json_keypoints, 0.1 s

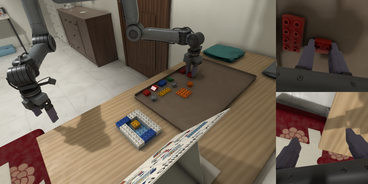R 483 -180 78, 0 0 -100, 50 87 -1, 94. L 201 579 26, 0 0 -100, 82 57 0, 30. Base. Camera 1018 210 560, -79 3 -61, 10 99 -7
{"right": {"points": [483.5, -179.4, 198.3, 454.4, -229.3, 78.6, 511.5, -130.6, 77.9]}, "left": {"points": [200.8, 579.4, 145.8, 221.2, 593.3, 25.7, 179.9, 564.4, 25.9]}, "base": [0.0, 0.0, 0.000]}

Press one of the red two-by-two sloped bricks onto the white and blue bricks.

{"right": {"points": [483.2, -179.6, 198.4, 454.2, -229.4, 78.7, 511.2, -130.7, 78.1]}, "left": {"points": [200.8, 579.4, 153.8, 217.9, 591.0, 33.7, 183.2, 566.7, 33.8]}}
